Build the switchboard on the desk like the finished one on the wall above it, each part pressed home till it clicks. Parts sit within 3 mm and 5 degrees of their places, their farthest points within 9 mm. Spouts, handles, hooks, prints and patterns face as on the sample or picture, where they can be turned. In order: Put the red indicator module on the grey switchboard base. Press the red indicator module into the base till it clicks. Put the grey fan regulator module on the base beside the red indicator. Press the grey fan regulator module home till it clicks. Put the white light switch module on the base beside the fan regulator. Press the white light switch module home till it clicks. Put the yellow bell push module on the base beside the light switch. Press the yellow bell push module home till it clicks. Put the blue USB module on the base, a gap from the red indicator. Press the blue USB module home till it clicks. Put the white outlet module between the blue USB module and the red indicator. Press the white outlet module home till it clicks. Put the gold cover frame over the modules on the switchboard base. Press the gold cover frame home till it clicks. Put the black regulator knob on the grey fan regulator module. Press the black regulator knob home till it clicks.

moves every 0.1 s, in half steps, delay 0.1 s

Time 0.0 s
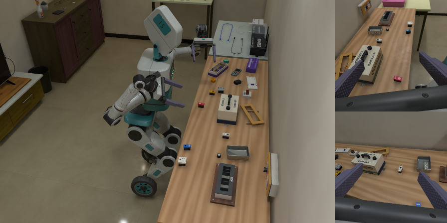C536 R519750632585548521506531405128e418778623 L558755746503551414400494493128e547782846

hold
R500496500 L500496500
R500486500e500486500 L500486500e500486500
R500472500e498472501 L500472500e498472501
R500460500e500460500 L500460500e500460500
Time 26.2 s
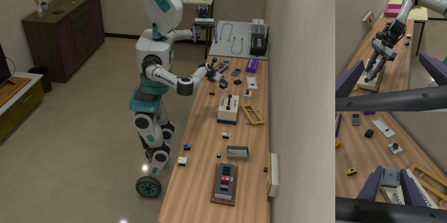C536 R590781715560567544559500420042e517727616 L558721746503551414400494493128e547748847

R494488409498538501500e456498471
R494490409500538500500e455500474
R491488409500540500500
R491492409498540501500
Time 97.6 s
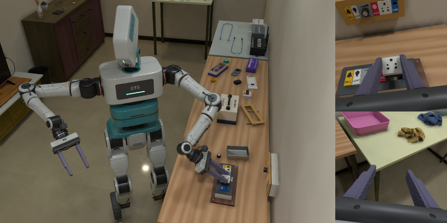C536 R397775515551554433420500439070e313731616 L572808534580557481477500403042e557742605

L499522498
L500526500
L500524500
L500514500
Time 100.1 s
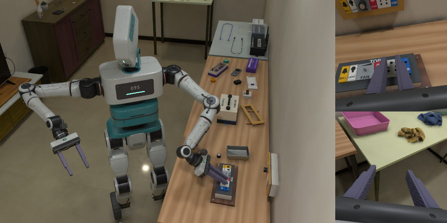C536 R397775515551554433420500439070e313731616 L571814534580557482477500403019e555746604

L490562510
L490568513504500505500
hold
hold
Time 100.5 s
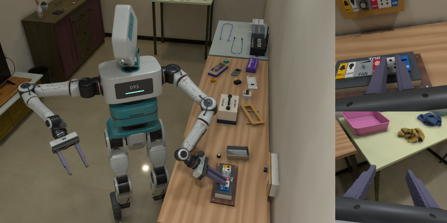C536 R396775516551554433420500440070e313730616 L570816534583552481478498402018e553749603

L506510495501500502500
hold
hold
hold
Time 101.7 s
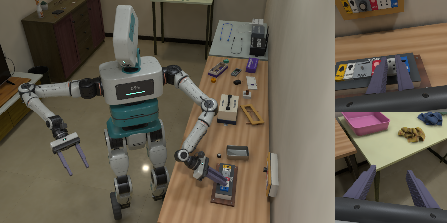C536 R397775515551554433420500439070e313731616 L571815533583552481479499402019e553749602

L499510498e495494496
L496536505e489512496
L491566512e485530496
L488578514
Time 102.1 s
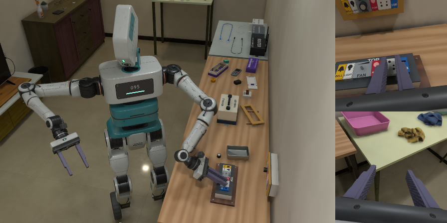C536 R397775515551554433420500440070e313730616 L571815533584550481479498402018e551747601

L491580512
L506512495501500502500
hold
L509512496
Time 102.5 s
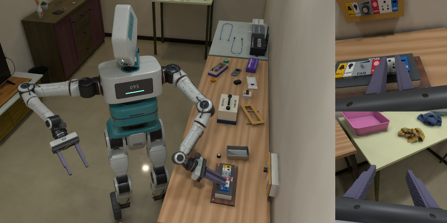C536 R396775515551554433420500440070e313730616 L570815533588544480479498402019e548749600

hold
hold
L501510502
R502502499 L501508502
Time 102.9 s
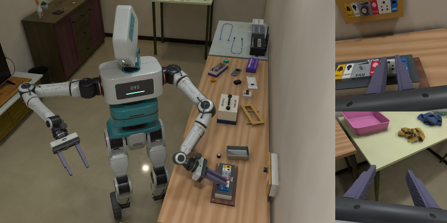C536 R397775515551554433420500439070e313730616 L571815532587545480479497402019e549749600

L501506502
L501502502
L502484506501502504500e511474502
L509460516501504504540e527452510
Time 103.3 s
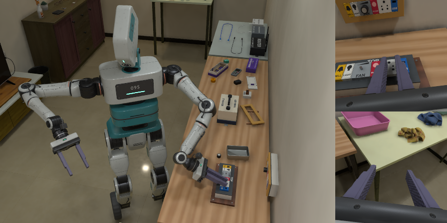C536 R397775515551554433420500440070e313730616 L571815533587546480479497402019e550748600

L530450540501508504540e560446540
L545458566503514508540e589446575
Re500502500 L556470581504516512540
L558480587504518512540
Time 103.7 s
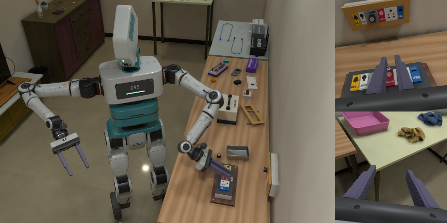C536 R397775515551554433420500439070e313731616 L577806541583550475473497404019e562737609

L559482588506518511540
L557488589506518511540
L558484587506518511540
L559484588507518510540
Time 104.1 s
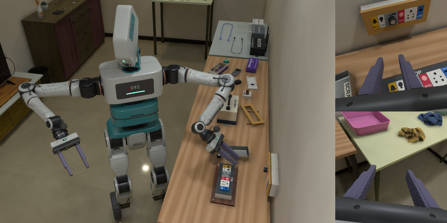C536 R397775515551554433420500439070e313730616 L589802560574558466459498409046e579729637

L557486589507518510540
L556488588506518511540
L557486589507518510531
L559486591509518508500
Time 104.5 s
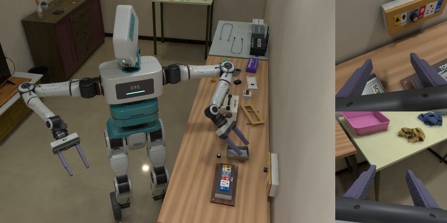C536 R397775515551554433420500439070e313730616 L601799579563565458447498415098e582732675

L555490593509518508500
L552496596509520508500
L549500598510520510500
L548502599510520510500
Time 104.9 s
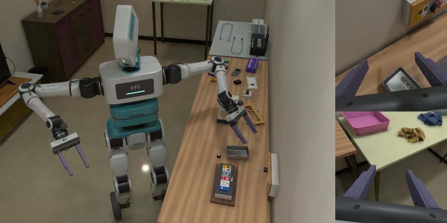C536 R397775515551554433420500439070e313730616 L614797602550573454434498425109e566739709

L540504600510522507500
L537508602510522507500
L533512603512520509500e464490535
L530518603513522508500e467502530
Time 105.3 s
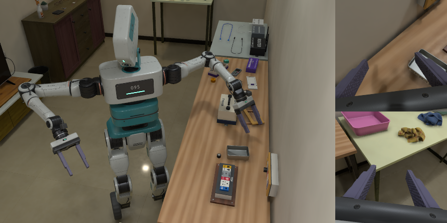C536 R397775515551554433420500439070e313730616 L622798622539579452424499435109e558736718

L526522604512522506500e472506523
Re500498500 L521524607512522506500e479506516
L520526606512522506500e484512509
L518528604512522506500e492514503
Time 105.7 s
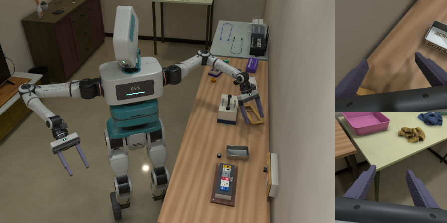C536 R397775515551554433420500439070e313731616 L628802645528584454415499448109e552737724

L518530607515522506500e503506498
L519528608515522504500e506506495
L520526606515522504500
L518528607514522505500
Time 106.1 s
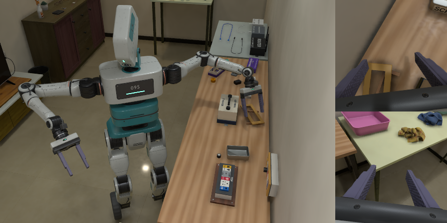C536 R397775515551554433420500439070e313730616 L632808668516589458407500463109e551739724

L520532606515520504500
L518536600514518502500
L514538572510514500500
L509538541507508500500
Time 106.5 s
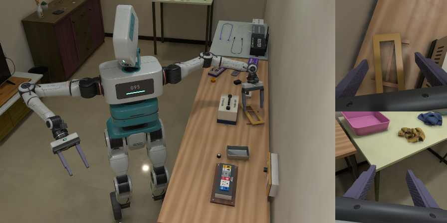C536 R397775515551554433420500439070e313730616 L636814691507593465403499477109e557740719

L503526518
L502510506
hold
hold
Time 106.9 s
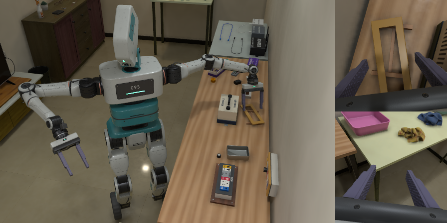C536 R397775515551554433420500439070e313730616 L637820697506594467402500481109e559742717

L500520497500500500488
L500540493e504524492
L503546490e506528488
R500500500 L502540493e506522488
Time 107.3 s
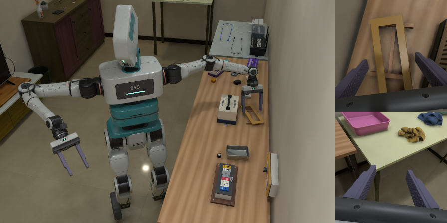C536 R397775515551554433420500439070e313730616 L637826696506594467402500481100e560745715

L501522494
hold
L500500500
L501500502500500500460
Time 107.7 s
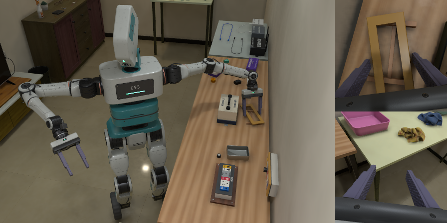C536 R397775515551554433420500439070e313730616 L637830695506594467402500481097e560747714

L500500500500500500460
L499500498500500500490
L500500500500500500490
L500500500500500500490
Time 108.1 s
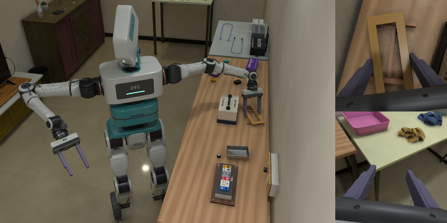C536 R397775515551554433420500439070e313730616 L637830695506594467402500481084e560747714

L500500500
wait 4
L498476491
L495454476500502500500
L489448448501506502500
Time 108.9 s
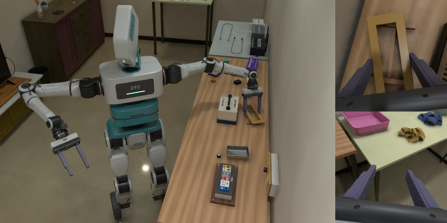C536 R397775515551554433420500440070e313730616 L637826693506594468402500481084e560746715

L484452419500506500500
L482460403500508500500e498484504
L478466401498508501500
L478468398498508501500
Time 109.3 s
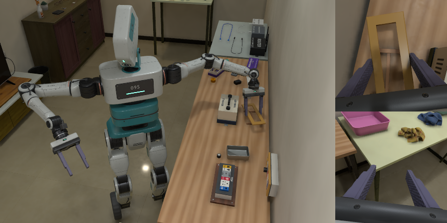C536 R397775515551554433420500440070e313730616 L634817676505595468401500486084e559740717

L480468397498508501500
L480470397498508501500e523490478
L478470398500508500500e524494475
L477470397500508500500e522494473
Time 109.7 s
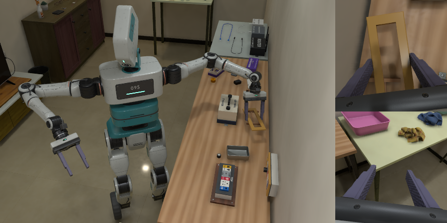C536 R397776515551554433420500440070e313730616 L629810654502595468400500492084e563737714

L474472396497508500500e526494468
L471478399498508501500e526492465
L468482398500508500500e530490457
L464486399500508500500e529494456
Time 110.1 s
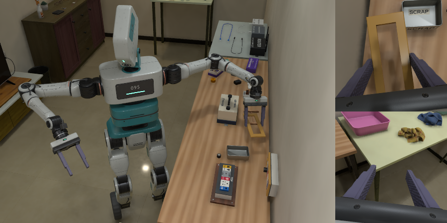C536 R397775515551554433420500440070e313730616 L623805631500595468400500498084e568735707

L460488400497508500500e528494454
L456492403497508500500e527494452
L454494402500508500500e526492445
L451498405500508500500e525494444
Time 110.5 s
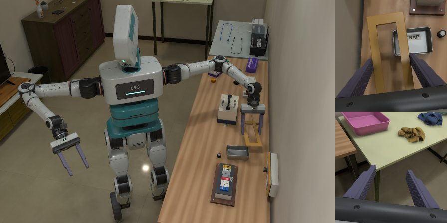C536 R397775515551554433420500440070e313730616 L614802609499594467400500504084e575734696

L447504407500508500500
L444508409498508501500
L440510410498508501500
L440512410499508498500
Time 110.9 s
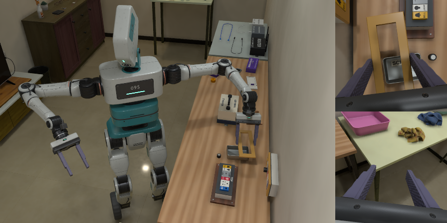C536 R397775515551554433420500440070e313730616 L603803589496595468400500510084e580732683

L441512412499508498500
L439512413498506501500
L439514413498506501500e505494421
L439514413500508500500e502494416
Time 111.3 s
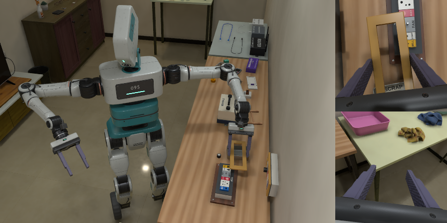C536 R397775515551554433420500440070e313730616 L589806569495594468401500515084e583732667

L439514413500508500500e495498414
L441518415499506498500e491504414
L447524423499506498500e485504421
L463528445
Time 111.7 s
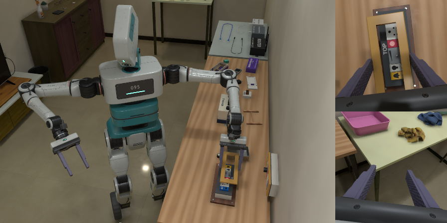C536 R397776515551554433420500440070e313730616 L576810550493595468402500520084e582731648

L480530470498502501500
L492520489498502501500
hold
hold
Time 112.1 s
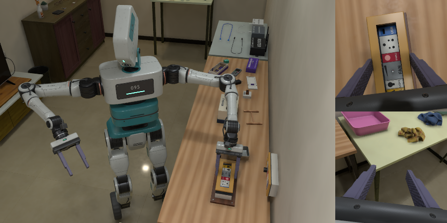C536 R397775515551554433420500439070e313730616 L572816544492594468403500522084e579733639

hold
L500508497
L500518497
L500522497
L500520500
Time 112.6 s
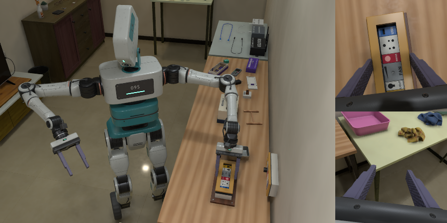C536 R397775515551554433420500439070e313730616 L572817544492594468403500522084e579734638

L500510500
hold
hold
L500504500
L500500500
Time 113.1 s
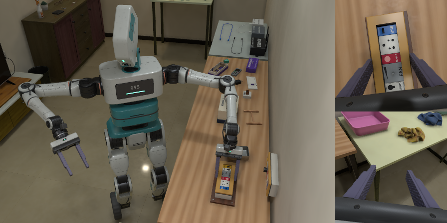C536 R397775515551554433420500439070e313730616 L572819544493595469403500523084e579734637

L500492500
L500486500
L500488500
hold
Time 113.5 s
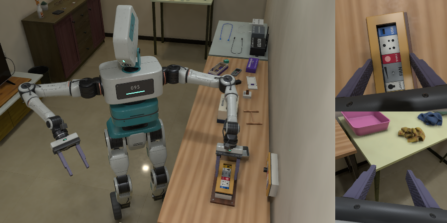C536 R397775515551554433420500439070e313730616 L572817544492594468403500522084e579734638

hold
L501506502
L501512504
L501514504
L501512502
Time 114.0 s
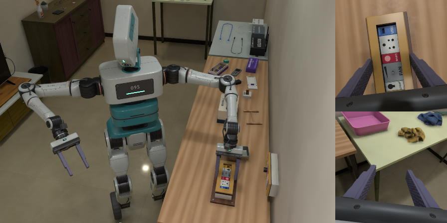C536 R397775515551554433420500439070e313730616 L572818544492594468403500522084e579734638

L500508500
hold
hold
hold
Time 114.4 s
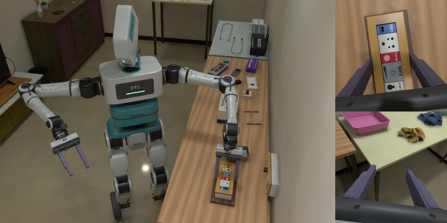C536 R397775515551554433420500439070e313730616 L572820544492594468403500522084e579735638

L500502500
L500504500500498500511
hold
hold
hold
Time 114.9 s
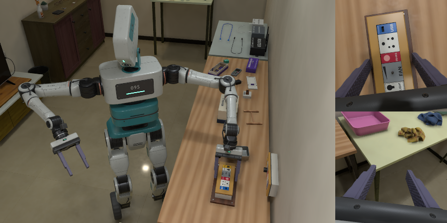C536 R397775515551554433420500439070e313730616 L572820544493594468402500522095e579735638

L502496499
L500478493
L496464488
L497472490
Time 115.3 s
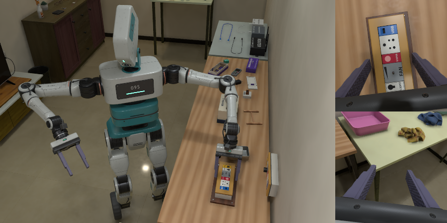C536 R397775515551554433420500439070e313730616 L572817543493594468402500522095e579735638

L499490496
hold
L500500500500500500462
hold
hold
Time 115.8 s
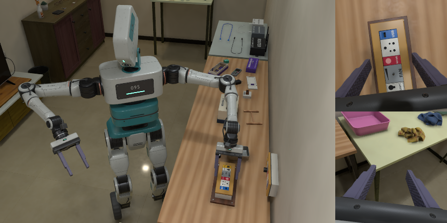C536 R397775515551554433420500439070e313730616 L572815542493594468402500522095e579733637

hold
hold
hold
L500504500
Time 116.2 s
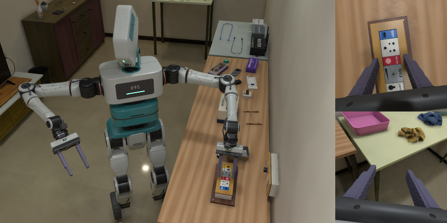C536 R397775515551554433420500439070e313730616 L572815542493594468402500522057e579733637

L500514500
L500528503
L499544508
L499558516
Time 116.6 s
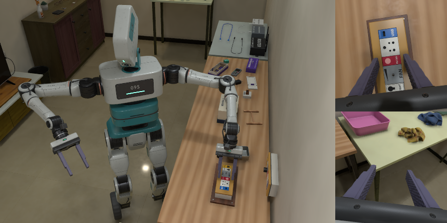C536 R397775515551554433420500439070e313730616 L572817542493594467402500522057e579734637

L499564516
hold
hold
hold
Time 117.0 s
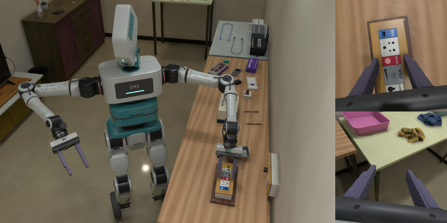C536 R396775516551554433420500439070e313730616 L572817542492593464402500522057e579735638

L500532507e496498488
L501506502
L500504500
L500512503
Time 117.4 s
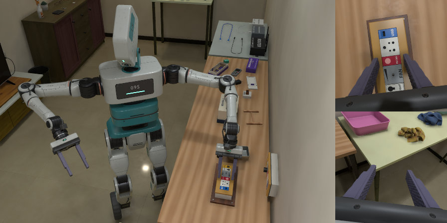C536 R397776515551554433420500440070e313730616 L572817542493594468402500522057e579734637

L499538508
L499566516
L499572518
hold
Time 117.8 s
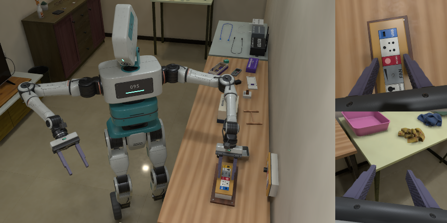C536 R396775516551554433420500439070e313729616 L572817542492593464402500522057e579735638

hold
hold
L500538510
L501504502
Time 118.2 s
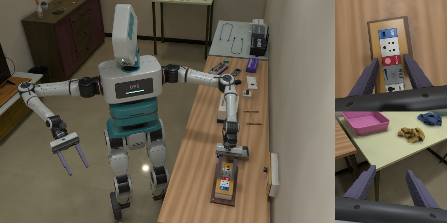C536 R396775516551554433420500440070e313729616 L572817542492593464402500522057e579735638

L501476504506498498500
L500448510498492501491
L497436522491480502500
L499444536488470501500
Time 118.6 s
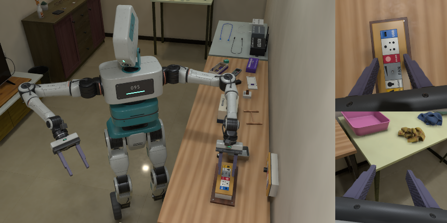C536 R397775515551554433420500439070e313730616 L571809545495593464401500514057e581731643

L500456540486466501500
L500464543486464501500
L500470543487464500500
L499472541487464500500
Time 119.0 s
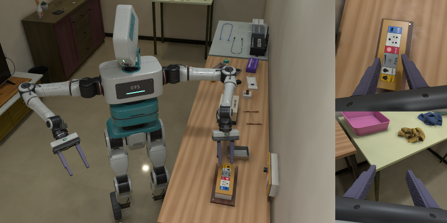C536 R397775515551554433420500439070e313730616 L572801553505589455400500491048e583730655

L500476543487464500500
L500480543488464497500
L500486543489464496500
L498494544489464496500
